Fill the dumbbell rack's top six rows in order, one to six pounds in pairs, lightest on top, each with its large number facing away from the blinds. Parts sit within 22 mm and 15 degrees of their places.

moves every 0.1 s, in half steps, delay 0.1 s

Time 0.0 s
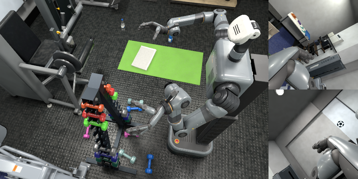C559 R518719484436494423430463561096t517487622i529606624m506607625r482607621e648731532 L496680321401495515515477596096t517513622i529394624m506393625r482393621e562766338

hold
L498502501496500502500
L496504502488500503500
L494508500480500504500
L492512501472500505500
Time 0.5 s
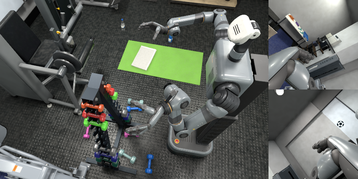C559 R518719484436494423430464561096t517487622i529606624m506607625r482607621e648731532 L495681322401495515516483597096t517513622i529394624m506393625r482393621e564767337

L490514502468500507500
L488514503466498508500e553524467
L489514505464498506500
L489516505466500506500
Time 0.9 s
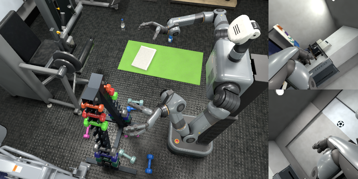C559 R518719484436494423430463561096t517487622i529606624m506607625r482607621e648730532 L493684322401494515515507599096t517513622i529394623m506393625r482393621e574772331

L490518506466502506500
L493522509466502506500
L495526515466504506500e558512474
L498530520465506504500e558510474
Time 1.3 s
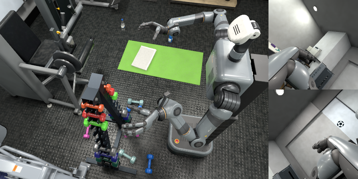C559 R518719484436494423430463561096t517487622i529606624m506607625r482607621e648730532 L491689325402495518515537592096t517513622i529394623m506393625r482393621e588776324

L499532524465508504500e558508478
L500534526467508503500e554506484
L501536528466508501500
L502538530466510501500
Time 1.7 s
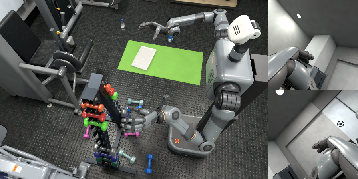C559 R518719484436494423430463561096t517487622i529606624m506607625r482607621e648730532 L491696331403499525519560578096t517513622i529394623m506393625r482393621e600778320

L503540529466510501500
L504542531466510501500
L509544531466512501500
L512550534468514500500e548504502
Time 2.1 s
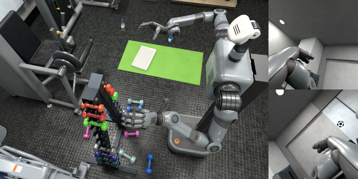C559 R518719484436494423430463561096t517487622i529606624m506607625r482607621e648730532 L492706338405505531524578558096t517513622i529394623m506393625r482393621e610779320

L516554534467516499500e550506510
L522560536469518498500e550510522
L526562537469518498500
L527564539471518497500
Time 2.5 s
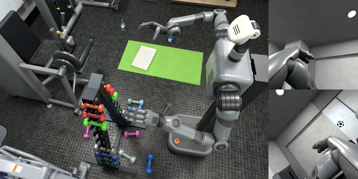C559 R518719484436494423430463561096t517487622i529606624m506607625r482607621e648731532 L496717345409514539529588538096t517513622i529394623m506393625r482393621e618780323

L529566538471520497500
L529566538471520497500e540502524
L531568537471522497500
L535568537471522497500
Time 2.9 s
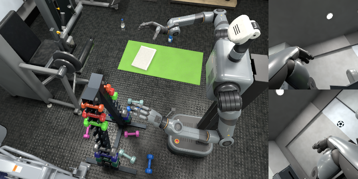C559 R518719484436494423430463561096t517487622i529606624m506607625r482607621e648731532 L503734355416527548535593510096t517513622i529394623m506393625r482393621e630781330

L543568536472524496500
L551570533474526496500
L558570530478526494500
L564570528480528493500
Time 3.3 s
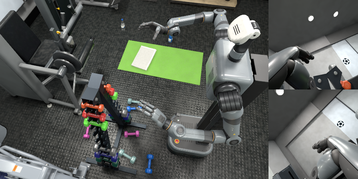C559 R518719484436494423430463561096t517487622i529606624m506607625r482607621e648731532 L514750363427539556537592485096t517513622i529394623m506393625r482393621e640778329

L567568526482528492500
L569568525482528492500e545472488
L567568526482528492500e538474486
L567568526482528492500e534472482
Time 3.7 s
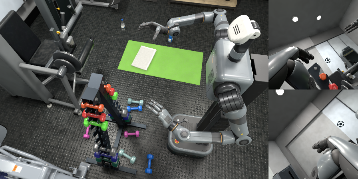C559 R519719484436494423430463561096t517487622i529606624m506607625r482607621e648731532 L530765369441551563537586465096t517513622i529394623m506393625r482393621e650772327

L565564525482528492500e528472480
L559558523484526494500
L544546518489520494500
L534534514491514495500
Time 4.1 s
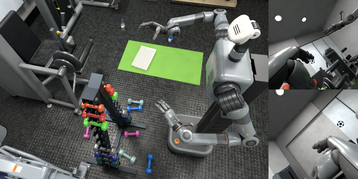C559 R519719484436494423430463561096t517487622i529606624m506607625r482607621e648730532 L543778374455560566533580449096t517513622i529394623m506393625r482393621e655767324

L520520507494508496500
L508508503497504499500
hold
hold
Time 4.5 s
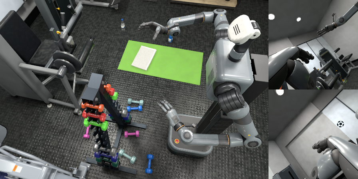C559 R518719484436494423430463561096t517487622i529606624m506607625r482607621e648730532 L546781375458563566531578446096t517513622i529394623m506393625r482393621e656766323

hold
R500502500 L500502500
R500506500e500508500 L500506500e500508500
R500512500e500516500 L500512500e500516500
R500520500e500522500 L500520500e500522500
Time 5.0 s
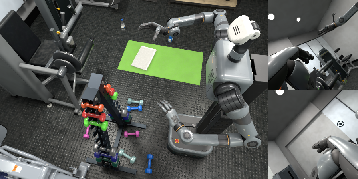C559 R518720484436494423430463561096t517487622i529606624m506607625r482607621e648732532 L546782375458563566531578446096t517513622i529394623m506393625r482393621e656768323

R500526500e500526500 L500526500e500528500
R500534500e500534500 L500534500e500534500
R500540500e500540500 L500540500e500540500
R500546500e500544500 L500546500e500542500
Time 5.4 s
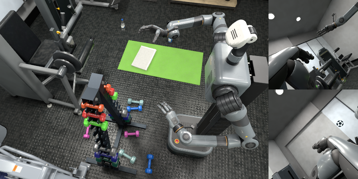C559 R518728484436494423430463561096t517487622i529606624m506607625r482607621e648739532 L546790375458563566531578446096t517513622i529394623m506393625r482393621e656775323

R500550500e500544500 L500550500e498544501
R500550500e500546500 L500550500e499544503
R500546500e500542500 L499544498e499542503
R500542500e500540500 L499542498e500540500
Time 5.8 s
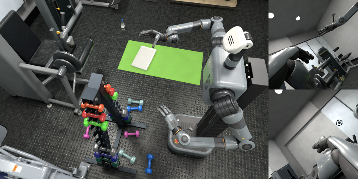C559 R518738484436494423430463561096t517487622i529606624m506607625r482607621e648749532 L545800375458562566531578446096t517513622i529394623m506393625r482393621e656784324

R500540500e500540500 L500540500e499540498
R500540500e500542500 L500542500e499542498
R500540500e500542500 L500542500e500542500
R500540500e500540500 L500540500e500542500
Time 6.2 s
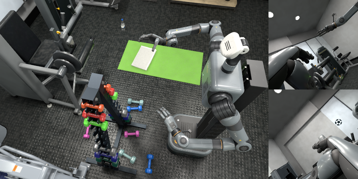C559 R518747484436494423430463561096t517487622i529606624m506607625r482607621e648758532 L545809375458563566531578446096t517513622i529394623m506393625r482393621e656793323

R500542500e500542500 L500540500e500542500
R500540500e500542500 L500540500e500542500
R500542500e500542500 L500542500e500542500
R501540497e500540500 L500542500e500542500
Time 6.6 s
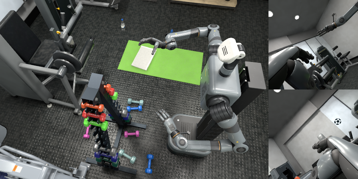C559 R518756484436494423430463561096t517487622i529606624m506607625r482607621e648767532 L545818375458563566531578446096t517513622i529394623m506393625r482393621e656802324

R500540500e500540500 L500540500e500542500
R500542500e500542500 L500542500e500540500
R500540500e500540500 L500538500e499540498
R500540500e500540500 L500540500e500540500
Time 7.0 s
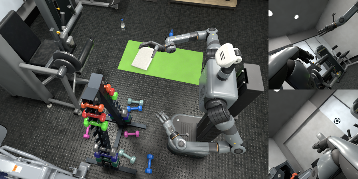C559 R518765484436494423430463561096t517487622i529606624m506607625r482607621e648776532 L545827375458562566531578446096t517513622i529394623m506393625r482393621e656811323

R500540500e500540500 L500542500e500540500
R500542500e500540500 L500542500e500540500
R500540500e500540500 L500540500e500540500
R500538500e500540500 L500538500e500540500
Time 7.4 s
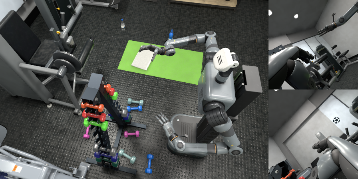C559 R518773484436494423430463561096t517487622i529606624m506607625r482607621e648782532 L545835375458562566531578446096t517513622i529394623m506393625r482393621e656818324

R500538500e500540500 L500538500e502540499
R500538500e500540500 L500538500e502540499
R500542500e500540500 L502542499e500540500
R500540500e500540500 L500540500e500540500
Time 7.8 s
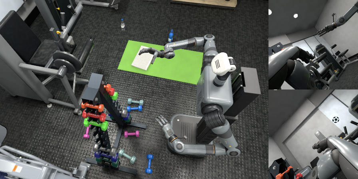C559 R518782484436494423430463561096t517487622i529606624m506607625r482607621e648793532 L545844375458563566531578446096t517513622i529394623m506393625r482393621e656828324

R500538500e500540500 L500538500e500540500
R502538499e500540500 L500538500e500540500
R502540499e500540500 L500542500e500540500
R500540500e500540500 L500540500e500540500
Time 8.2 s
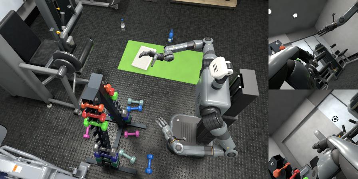C559 R519791484436494423430463561096t517487622i529606623m506607625r482607621e648802532 L545853375458563566531578446096t517513622i529394623m506393625r482393621e656837324

R499540498e498540501 L500538500e499540498
R500540500e498542501 L499540498e500540500
R500540500e500540500 L499542498e500540500
R500540500e500540500 L500540500e500540500
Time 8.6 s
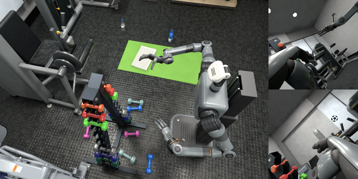C559 R519799484436494423430463561096t517487622i529606624m506607625r482607621e648808532 L545861374458563566531578446096t517513622i529394623m506393625r482393621e656844323

R500540500e500540500 L501538502e500540500
R500540500e500540500 L500540500e500540500
R500538500e500538500 L500540500e500538500
R500536500e500538500 L500538500e500538500
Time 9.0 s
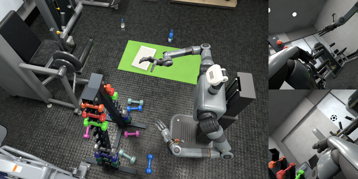C559 R519808484436494423430463561096t517487622i529606623m506607625r482607621e648819532 L545870375458563566531578446096t517513622i529394623m506393625r482393621e656854323

R500532500e500538500 L500532500e501538497
R500526500e501534502 L500524500e500536496
R500516500e500522500 L500516500e501524497
R500510500 L500510500e500510500
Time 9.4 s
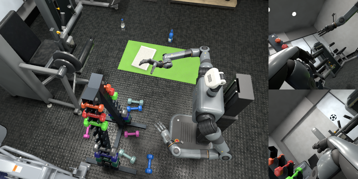C559 R518814484436494423430464561096t517487622i529606624m506607625r482607621e648826532 L545876375458563566531578446096t517513622i529394623m506393625r482393621e656862323

Le501502502
L500502500
hold
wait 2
R499504498 L500504500
